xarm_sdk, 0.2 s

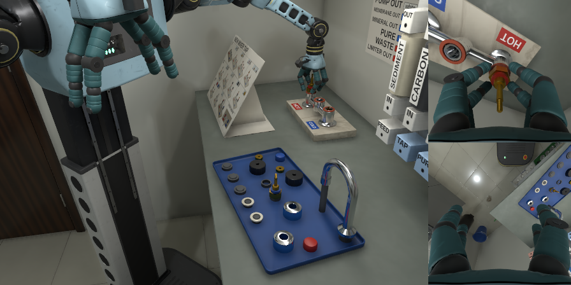R 366 -187 445, 0 0 -100, 0 100 0, 112, tips 19 -66 131, 19 66 131, -19 66 131, -19 -66 131. L 264 710 103, 0 0 -100, -95 32 0, 26, tips 19 22 132, 19 -21 131, -19 -21 131, -19 21 131. Base. Camera 717 -435 586, -56 66 -51, 79 61 -7
right.set_servo_cartesian([365.7, -186.7, 444.6, -180.0, -0.1, -180.0])
right.set_gripper_position(850)
right.move_thumb(18.6, -65.9, 131.2)
right.move_index(18.6, 65.7, 131.2)
right.move_middle(-18.6, 65.7, 131.2)
right.move_ring(-18.6, -65.7, 131.2)
left.set_servo_cartesian([263.7, 710.4, 103.3, 179.9, 0.1, -108.6])
left.set_gripper_position(201)
left.move_thumb(18.8, 21.5, 131.6)
left.move_index(18.6, -21.1, 131.2)
left.move_middle(-18.6, -21.1, 131.0)
left.move_ring(-18.6, 21.2, 131.0)
base.move(0.0, 0.0, 0.0)

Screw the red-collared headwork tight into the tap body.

right.set_servo_cartesian([365.7, -186.5, 444.6, -180.0, -0.1, -180.0])
left.set_servo_cartesian([264.2, 710.7, 103.2, 179.9, 0.0, -93.6])
left.move_thumb(18.8, 21.4, 131.6)
left.move_index(18.6, -21.0, 131.2)
left.move_middle(-18.6, -21.7, 130.9)
left.move_ring(-18.6, 20.7, 131.1)
base.move(-0.2, 0.2, 0.0)
